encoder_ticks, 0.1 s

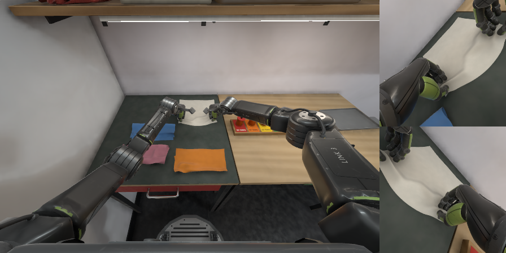R joints 77 23 -103 57 -116 34 -141, 671 -139 834, 4 0 -100, 97 24 4, 6, tips 16 39 122, 21 59 125, 4 61 124, -12 60 122, -28 62 109. L joints 50 0 -32 51 16 -58 13, 670 48 835, 3 -1 -100, -97 24 -4, 12, tips 15 -35 123, 21 -62 125, 4 -61 125, -13 -63 122, -28 -65 109. Torso joints 448. Base. Head 0 49. Camera 103 -1 1414, 66 0 -75, 0 -100 0
2928,2307,871,2702,728,2434,443,6,16,39,122,21,59,125,4,61,124,-12,60,122,-28,62,109,2616,2045,1682,2633,2229,1392,2195,12,15,-35,123,21,-62,125,4,-61,125,-13,-63,122,-28,-65,109,448,0,0,2048,2047,2602

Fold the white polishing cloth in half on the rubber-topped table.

2928,2308,870,2704,726,2434,445,20,15,28,125,21,63,125,4,63,125,-12,63,122,-28,65,109,2613,2046,1682,2634,2229,1393,2196,21,15,-27,126,21,-63,125,4,-63,126,-13,-63,122,-28,-65,109,448,0,0,2048,2047,2602
